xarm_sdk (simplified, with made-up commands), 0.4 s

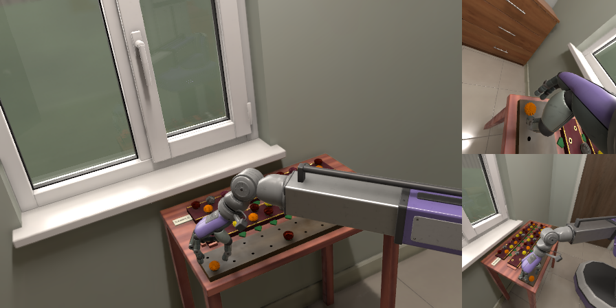R 472 677 59, 0 0 -100, 28 96 0, 46, tips 15 17 122, 24 78 123, 7 78 123, -8 31 78, -18 32 70. Camera -427 711 804, 88 -11 -46, -19 -98 -12
arm.set_servo_cartesian([472.4, 676.8, 58.7, -179.9, 0.0, 163.9])
arm.set_gripper_position(422)
arm.move_thumb(15.4, 16.7, 121.6)
arm.move_index(24.1, 77.9, 123.1)
arm.move_middle(6.8, 77.9, 122.5)
arm.move_ring(-8.4, 31.1, 78.2)
arm.move_little(-18.2, 32.4, 70.0)

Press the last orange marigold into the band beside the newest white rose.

arm.set_servo_cartesian([473.4, 677.2, 45.3, -179.9, 0.0, 164.0])
arm.set_gripper_position(357)
arm.move_thumb(15.4, 21.7, 121.6)
arm.move_index(24.1, 71.9, 123.1)
arm.move_middle(6.8, 72.9, 122.6)
arm.move_ring(-8.4, 31.1, 77.3)
arm.move_little(-18.0, 32.7, 70.6)
